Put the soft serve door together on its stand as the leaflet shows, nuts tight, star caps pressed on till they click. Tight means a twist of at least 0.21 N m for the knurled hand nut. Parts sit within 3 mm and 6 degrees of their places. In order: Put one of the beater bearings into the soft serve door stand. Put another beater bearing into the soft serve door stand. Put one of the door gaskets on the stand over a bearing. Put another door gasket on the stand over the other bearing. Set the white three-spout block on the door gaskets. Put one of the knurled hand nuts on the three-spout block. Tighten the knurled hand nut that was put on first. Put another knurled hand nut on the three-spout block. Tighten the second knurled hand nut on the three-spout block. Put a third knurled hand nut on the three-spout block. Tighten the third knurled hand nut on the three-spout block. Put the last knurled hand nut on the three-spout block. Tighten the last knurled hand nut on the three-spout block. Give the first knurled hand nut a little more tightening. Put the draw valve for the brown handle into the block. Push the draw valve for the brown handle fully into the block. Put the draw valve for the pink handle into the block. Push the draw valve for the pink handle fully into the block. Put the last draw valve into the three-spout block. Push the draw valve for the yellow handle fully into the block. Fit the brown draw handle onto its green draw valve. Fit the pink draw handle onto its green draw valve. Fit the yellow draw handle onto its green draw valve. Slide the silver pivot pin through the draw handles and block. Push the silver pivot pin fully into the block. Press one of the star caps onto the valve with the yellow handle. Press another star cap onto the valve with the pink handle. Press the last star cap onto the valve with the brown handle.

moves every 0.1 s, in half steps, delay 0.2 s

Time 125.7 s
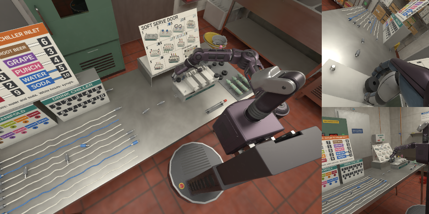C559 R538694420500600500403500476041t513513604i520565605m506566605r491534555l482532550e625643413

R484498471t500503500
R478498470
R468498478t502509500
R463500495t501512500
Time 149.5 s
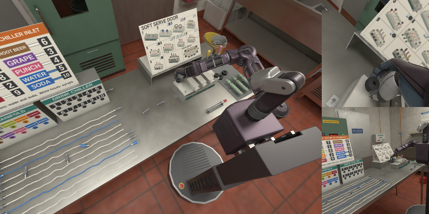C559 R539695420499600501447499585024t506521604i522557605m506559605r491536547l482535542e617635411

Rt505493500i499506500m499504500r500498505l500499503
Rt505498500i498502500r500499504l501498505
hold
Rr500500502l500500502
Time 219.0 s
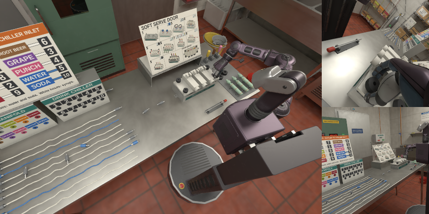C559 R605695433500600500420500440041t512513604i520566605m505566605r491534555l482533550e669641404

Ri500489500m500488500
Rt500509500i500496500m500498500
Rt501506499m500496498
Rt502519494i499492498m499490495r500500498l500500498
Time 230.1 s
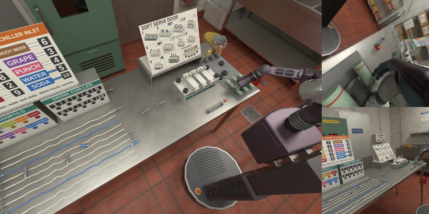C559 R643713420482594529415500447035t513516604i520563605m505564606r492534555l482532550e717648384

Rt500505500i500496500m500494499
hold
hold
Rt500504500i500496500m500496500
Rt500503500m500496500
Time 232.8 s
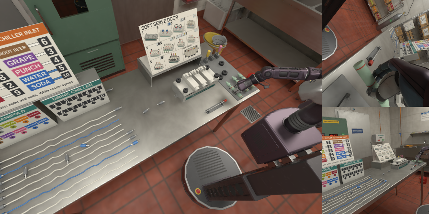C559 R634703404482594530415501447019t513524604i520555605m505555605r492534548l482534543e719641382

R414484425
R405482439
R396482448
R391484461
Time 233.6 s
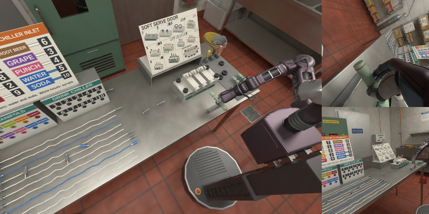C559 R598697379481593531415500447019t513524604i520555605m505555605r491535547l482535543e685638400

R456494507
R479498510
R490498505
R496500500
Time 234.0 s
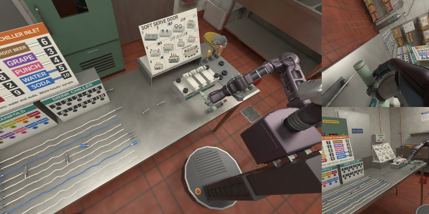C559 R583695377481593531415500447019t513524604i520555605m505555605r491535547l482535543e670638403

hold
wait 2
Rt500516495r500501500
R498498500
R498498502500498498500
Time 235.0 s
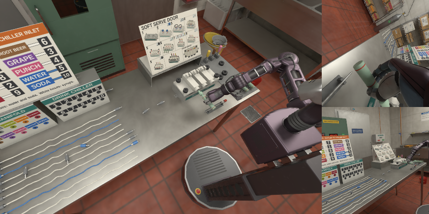C559 R582695379481593530416500446019t512524604i520555605m505555605r491536547l482535543e669637403

R493500507
R491500509
R491498509
R493498509
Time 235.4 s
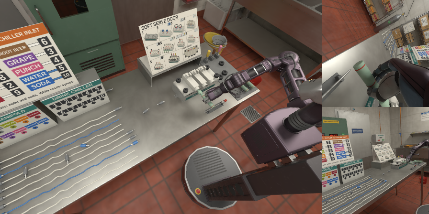C559 R580695381481594530416500445019t512524604i520555605m505555605r491536547l482535543e668636403

R493498509
R493500509
R493500509
R493500509
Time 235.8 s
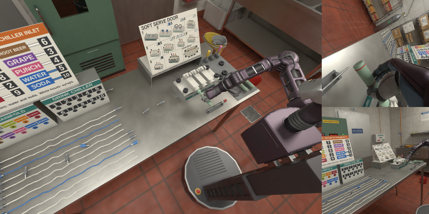C559 R579694383481594530416500445019t512524604i520555605m505555605r491536547l482535543e667635403

R493498507
R494498502
hold
hold
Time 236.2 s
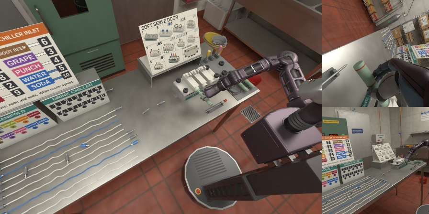C559 R578695385481594530416500445019t512524604i520555605m505555605r491536547l482535543e666635403

hold
R493500509
R486500521
R478498532
R477498534
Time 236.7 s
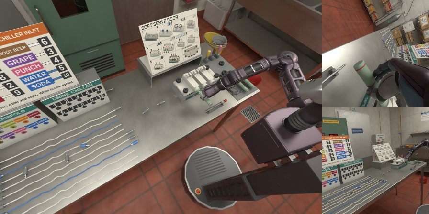C559 R577694386481594530416500445019t512524604i520555605m505555605r491536547l482535543e666635403

R478498530
R484498523
R489498513
Ri499491497
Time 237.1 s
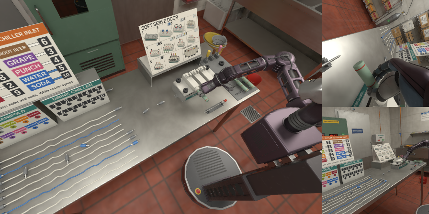C559 R573694393481594529416500445019t512524604i520555605m505555605r491536547l482535543e663637403

hold
hold
Rt500508498i499496499m500496499
Rt500501500i500500501m500500501
Rt500498500i500502500m500502500
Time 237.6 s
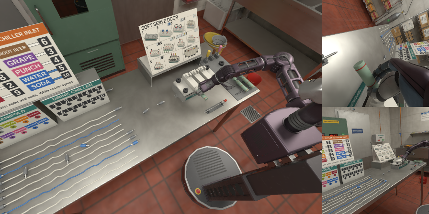C559 R572694395481594530416500445019t512524604i520555605m505555605r491536547l482535543e662637403

Rt500496500i500504500m500504500
Rt500493500i500507499m500507499r500500501l500500501
Ri500507500r500500503l500500503
Ri500504500r500498505l500499503
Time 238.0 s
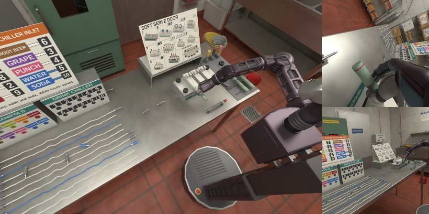C559 R572694395481594530416500445025t512521604i520558605m505558605r491536547l482535543e662637403

Rr500499503l501498505
Rr500497504l501498503
Rr500499503
R505500488l500500501e504492500
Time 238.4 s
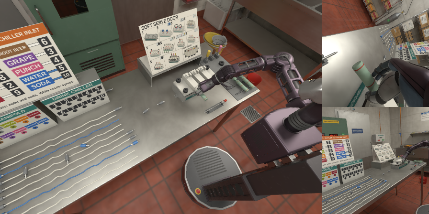C559 R572694395481594530416500445035t512516605i520563605m505563605r492535552l482534547e662637403

R514500473l500500502e512484499
R528500452r500500501
R541500431r500500501
R552500428
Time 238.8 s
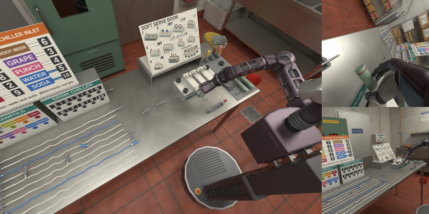C559 R574694392481594530416500445035t512515605i520563605m505563605r492534554l482533549e663636403

R556500447
R544502478
R525504508
R502502528
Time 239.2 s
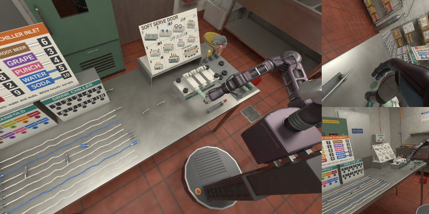C559 R584694380480593530416500446035t512515605i520563605m505563605r492534555l482533550e670635402

R483500537
R471498544
R466500551
R466500553e478500502
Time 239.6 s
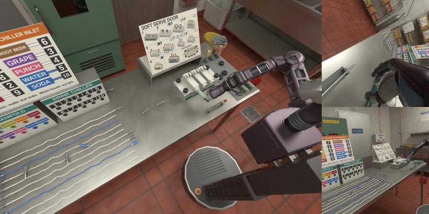C559 R584695386481594530416500445036t512515605i520563605m505563605r492534555l482533550e673634402

R470500547e478504502
R475498536e482506501
R482498524e488508501
R487500515e490506501
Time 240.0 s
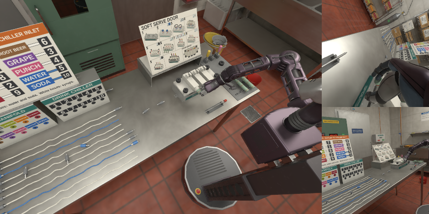C559 R578695396481594529416500445036t512515605i520563605m505563605r492534555l482533550e669635402

R489500513
R491498511
hold
hold
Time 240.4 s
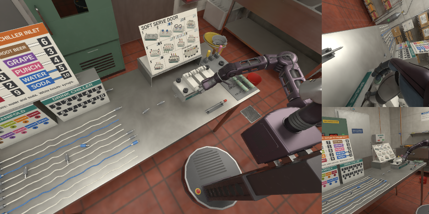C559 R576695400481594529416500445036t512515605i520563605m505563605r492534555l482533550e666636403

hold
R498500500
R496500502
hold
hold
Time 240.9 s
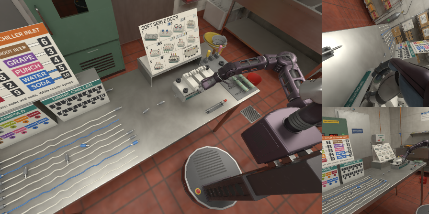C559 R575695400481594530416500445036t512515605i520563605m506563605r492534555l482533550e666636403

R511500485m499500501
R530502476m499501501
R561502487
R587502513e586500491
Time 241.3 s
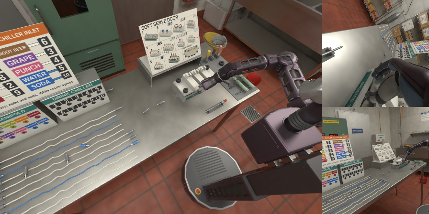C559 R577695399481594530416500445036t512515605i520563605m505563605r492534555l482533550e666636403

R605504534e603506484
R610506541498502500500
R610506545
R608506546
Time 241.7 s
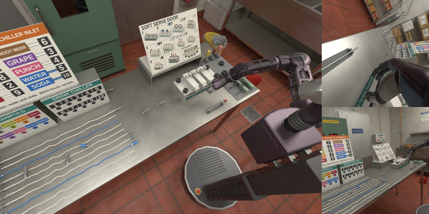C559 R594696402481593530416500446036t512515605i520563605m505564606r492534555l482533550e682636401

R608506546500500498500e589522461
R608506546e581514457
R608506546500502498500
R608506546
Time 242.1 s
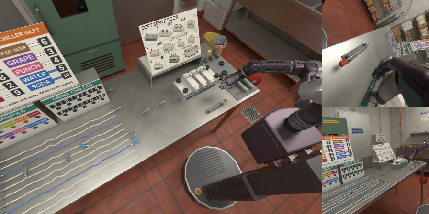C559 R617697412481594530416500446036t512515605i520563605m505564606r492534555l482533550e702641394

R608504546
R606506546500502498500
R602506544
R594508541e528502476
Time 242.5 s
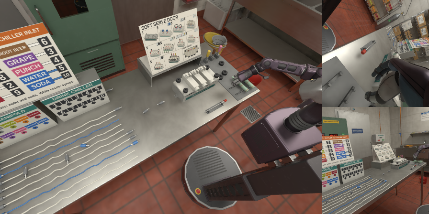C559 R639698421481594530415500447036t512515605i520563605m505564606r492534555l482533550e716645385

R564520527
R531528514
R508522503
hold
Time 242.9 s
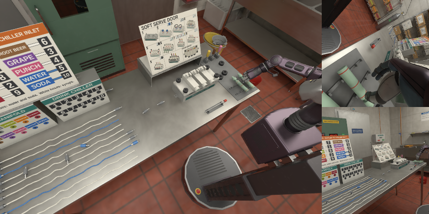C559 R655701428481594529415500447036t512515605i520563605m505564606r492534555l482533550e722646380

hold
hold
R498512496
R498526496
R500536496498500500500
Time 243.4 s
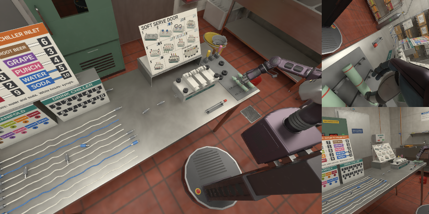C559 R656703429482594530415500448036t512515605i520563605m505564606r492534555l482533550e722647380

R500538496
R500534496
R498526496
R498514498
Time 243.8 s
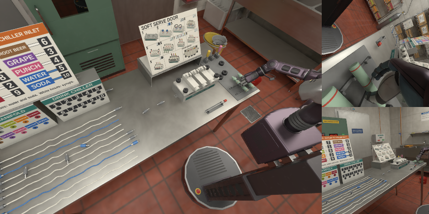C559 R656710428482594529415499447036t512515605i520563605m505564606r492534555l482533550e721650380

hold
hold
Rt501506500i500495500m500494500
hold
Ri500495500m500494499
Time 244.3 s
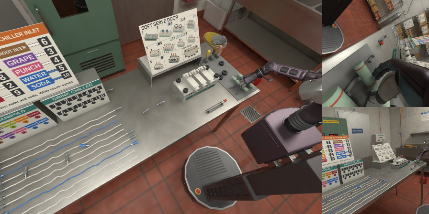C559 R656713428482594529415500448036t512515605i520563605m505564606r492534555l482533550e720651381

Rt500505500i500495500m500494499
Rt500504500i500495500m500494500
Rt500504500i500495500
Rt500501500i500499500m501500500
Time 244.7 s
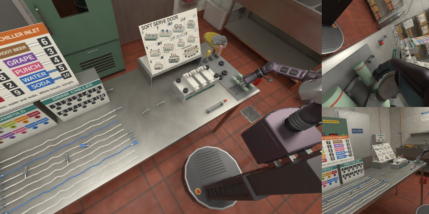C559 R656713428482594529415500448022t513522605i520557605m505556605r492534555l482533550e720651381

Rt500508498i500497499m500497498l500500499
Rt501515495i499494498m500494497r500500498l500500498
Rt502519493i499491497m499492496l501500498
Rt502518494r500500497l501500498
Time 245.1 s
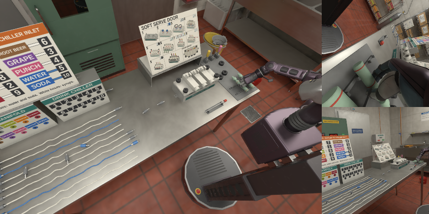C559 R656713428482594529415500448020t513522605i520555606m505555605r492534555l482533550e720651381

Ri499490497m500490496l501500498
Rr500500498
Rm500491497r500500498l500500498
hold
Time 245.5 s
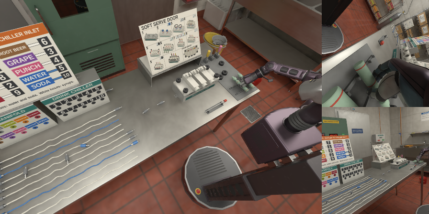C559 R656713428482594529415500448019t513524604i520555605m505555605r492533552l483533547e720651381

Rr500500498l500500498
R498490496
R498470496r500500498l500501498
R486456479
R470454450
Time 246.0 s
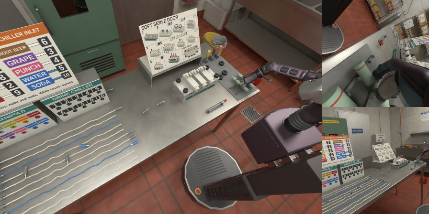C559 R656713428482594529415500447019t513524604i520555605m505555605r492533550l482533545e721651380

R454464423e519478482
R447474408r500501499l500501499
R440482402500500500500
R436484403
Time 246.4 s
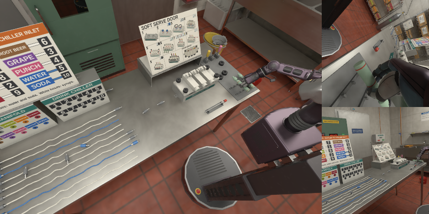C559 R651705419482594529415500448019t513524604i520555605m505555605r492533549l482534544e723647378

R430484407
R423484416500500502500r500501500
R410482427
R401482444e427480564
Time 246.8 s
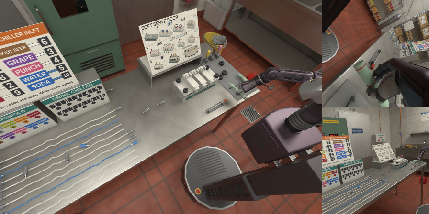C559 R638701401483594530415501448019t513524604i520555605m505555605r492534548l482535543e724645377

R392482456500500500500
R389484469r499501499
R390484477500502502500
R394484480
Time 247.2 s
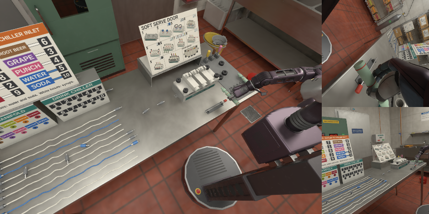C559 R619698389482594530415501448019t513524604i520555605m505555605r492535548l482535543e710642389

R415488489502500502500e414494531
R442492503
R469494511
R487496507
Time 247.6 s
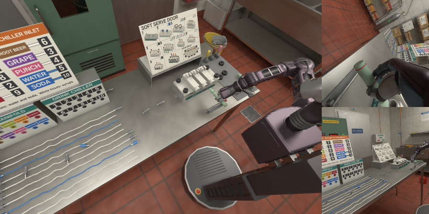C559 R599695385482593531415500448019t513524604i520555605m505555605r491536547l482535543e689642400

R494500500
hold
hold
hold
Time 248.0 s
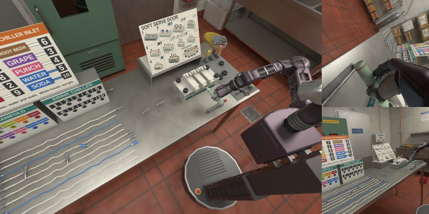C559 R595695387481593531415500448019t513524604i520555605m505555605r491536547l482535543e685641401

hold
R498498502500498500500
R496500506502496502500
R495500510
R495500508
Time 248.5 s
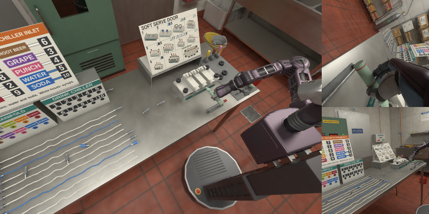C559 R594695387481593531415500447019t513524604i520555605m505555605r491536547l482535543e685641401

R493498509
R493498509
R493498509
R493500507
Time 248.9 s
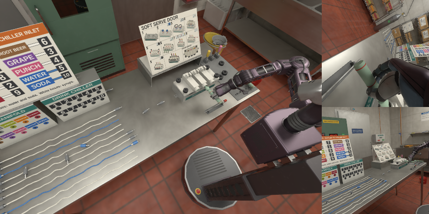C559 R593695389480593531416500446019t513524604i520555605m505555605r491536547l482535543e685641401

R491500509
R491500509
R493498509
R493498509
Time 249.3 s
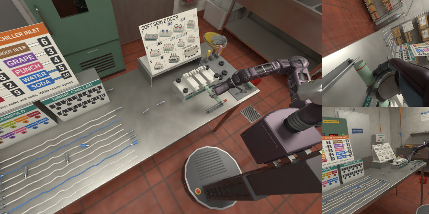C559 R592695391480593531416500446019t513524604i520555605m505555605r491536547l482535543e684641401

R493498509
R493498507
hold
hold
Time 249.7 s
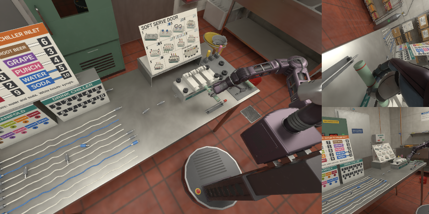C559 R591695394480593531416500446019t513524604i520555605m505555605r491536547l482535543e683641401

hold
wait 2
R491500511
R484500521e484492503
R478500530e478494504
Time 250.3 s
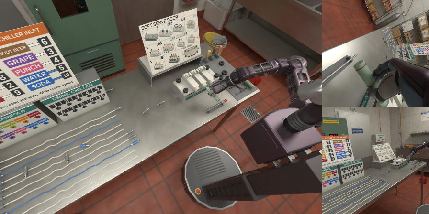C559 R591695394480593531416500446019t513524604i520555605m505555605r491536547l482535543e682641401

R477498534
R480500530
R484496523
R491498513
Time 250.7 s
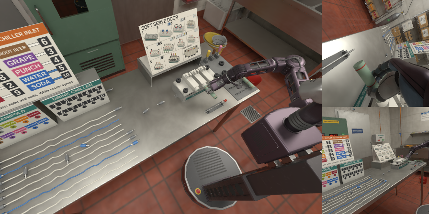C559 R587695400480593531416500446019t513524604i520555605m505555605r491536547l482535543e679641402

hold
hold
hold
Rt501509498i499495499m500495498
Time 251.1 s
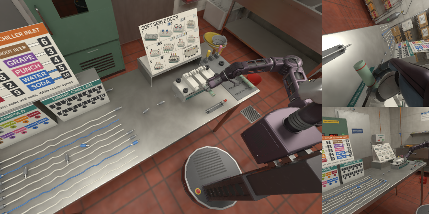C559 R585695403480593531416500446019t513524604i520555605m505555605r491536547l482535543e677641402

Rt501500500i500499500m500499500
Rt500498500i500502500m500502500
Rt500496500i500504500m500504500
R498500498t500493500i500508500m500508500r500500501l500500501
Rm500507500r501497503l500500503
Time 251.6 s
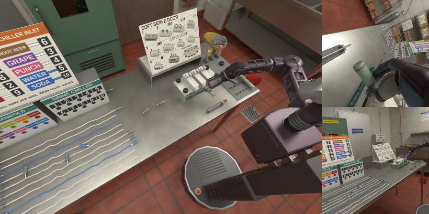C559 R585695403480593531416500446022t513521604i521556606m505556605r491536547l482535543e677641402

Rt500496500m500504500r500498505l500499503
Ri499501500r500499503l501498504
Rt499500500r500500502l500499502
Rr500501503
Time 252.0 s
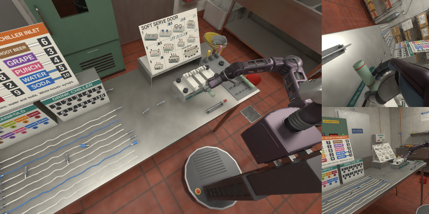C559 R585695403480593531416500446035t513516604i521563606m505563605r492533551l481534546e677641402

R505500490r500501503l500500501
R514500473
R528498452r500500502l501500501
R540498429l500500501
